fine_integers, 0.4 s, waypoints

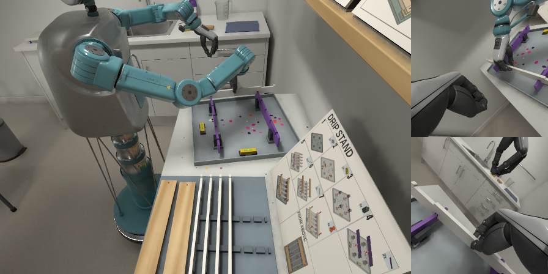R 554 -17 100, -2 0 -100, 9 100 0, 3, tips 15 38 125, 22 56 124, 3 56 126. L 483 159 211, 0 0 -100, -95 32 0, 0, tips 14 -42 123, 21 -50 125, 4 -49 124. Base. Camera 282 -989 675, 9 76 -65, 98 -19 -8
55447,-1678,10039,-1452,-31173,-54,296,1499,3787,12482,2188,5593,12442,346,5574,12576,48337,15860,21148,18349,-25483,22,0,1446,-4220,12345,2104,-5009,12539,430,-4859,12412,0,0,0

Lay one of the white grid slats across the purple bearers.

55461,-1679,8147,-1449,-31182,-53,0,1529,5210,11979,2107,4824,12145,408,4877,12241,48332,15860,21152,18348,-25484,22,0,1643,-5308,11947,2009,-4182,12210,449,-4605,12288,0,0,0
